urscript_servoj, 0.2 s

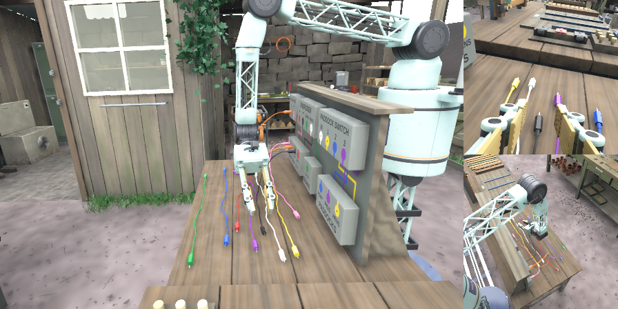R joints -8 73 104 90 61 4, 691 393 70, -10 86 -49, 99 11 -1, 44. Torso joints 331. Camera 756 1141 494, 2 -95 -32, -100 -1 -4
servoj([-0.1431, 1.2762, 1.8167, 1.5677, 1.0561, 0.0633])
rq_move(192)
set_torso([0.331])

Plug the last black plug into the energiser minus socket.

servoj([-0.1484, 1.2803, 1.8209, 1.5894, 1.0487, 0.0485])
